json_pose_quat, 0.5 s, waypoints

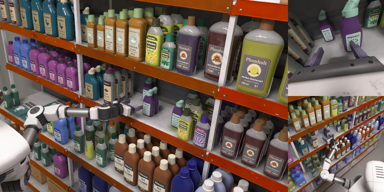R 907 -104 1128, 99 -3 -15, -4 -100 -1, 85. Base. Camera -140 -950 1829, 72 54 -43, 62 -79 4
{"arm": {"position": [0.907, -0.104, 1.128], "rotation": [0.007, 0.758, -0.018, 0.652], "gripper": 0.085}, "base": [0.000, 0.000, 0.000]}

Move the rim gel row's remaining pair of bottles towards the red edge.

{"arm": {"position": [0.996, -0.048, 1.128], "rotation": [0.002, 0.759, -0.012, 0.652], "gripper": 0.095}}
